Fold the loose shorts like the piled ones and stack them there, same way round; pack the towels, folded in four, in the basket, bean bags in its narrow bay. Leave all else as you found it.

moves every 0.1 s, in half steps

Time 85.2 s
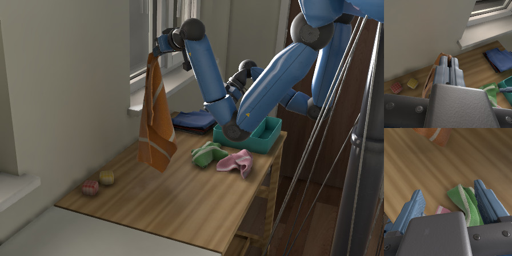C523 R531660671441571462446500584079e631643654 L478589627449547572582500558004e545631571

hold
hold
hold
hold
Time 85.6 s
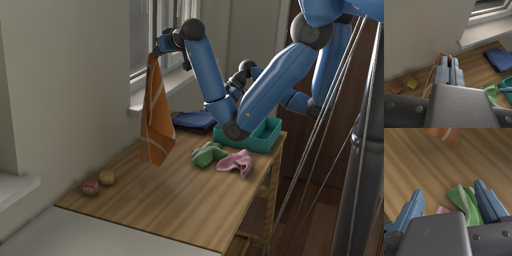C523 R531660671441571462446500584079e631643654 L478589627449547572582500558004e545631571

hold
hold
hold
hold
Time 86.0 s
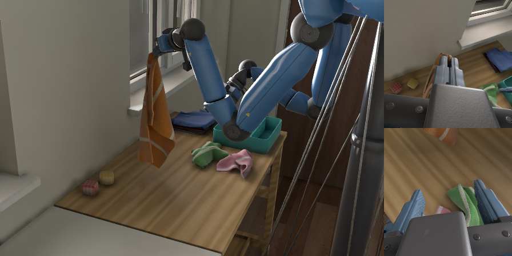C523 R531660671441571462446500584079e631643654 L478589627449547572582500558004e545631571

hold
hold
hold
hold
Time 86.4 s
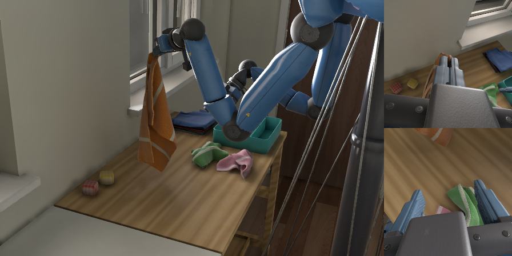C523 R531660671441571462446500584079e631643654 L478589627449547572582500558004e545631571

hold
hold
hold
hold
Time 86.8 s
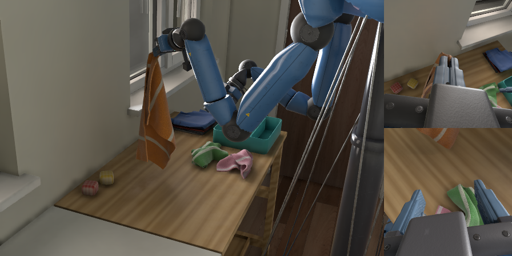C523 R531660671441571462446500584079e631643654 L478589627449547572582500558004e545631571

hold
hold
hold
hold
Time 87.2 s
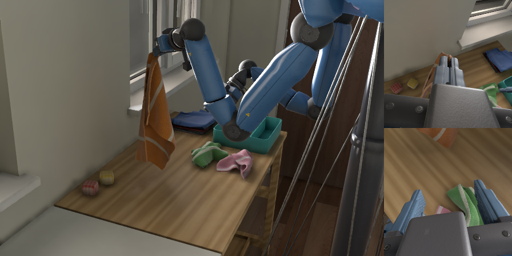C523 R531660671441571462446500584079e631643654 L478589627449547572582500558004e545631571

hold
hold
hold
L500498500503496496500
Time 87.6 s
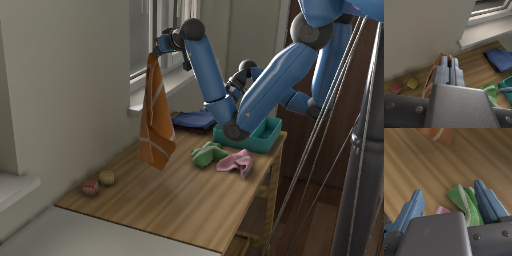C523 R531660671441571462446500584079e631643654 L478589627449547572582500558004e545631571

L500498500507492491500
L500500500510488487500
L502500500514486480500
L502500500515484478500
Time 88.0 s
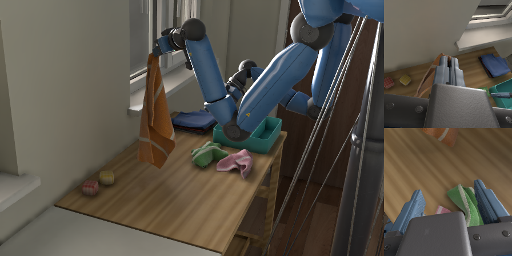C523 R531660671441571462446500584079e631643654 L478589627449547572576487563004e545631571

L500498500515482478500
L500498500515482478500
L500500500517484478500
L500500500517484478500
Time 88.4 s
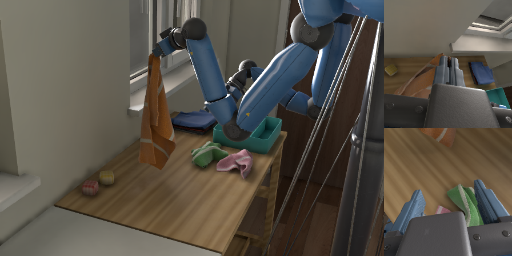C523 R531660671441571462446500584079e631643654 L478589627447547571564467570004e546631571

L500500498515482478500
L500498500515482478500
L500498500516484480500
L500500500516484480500
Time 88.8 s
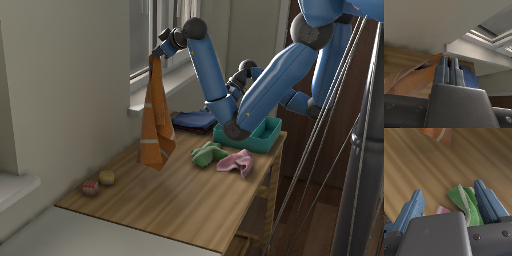C523 R531660671441571462446500584079e631643654 L477589627446548569548449572004e546631572

L502500500517484478500
L502500500517482478500
L500500500515482478500
L500498500515484478500
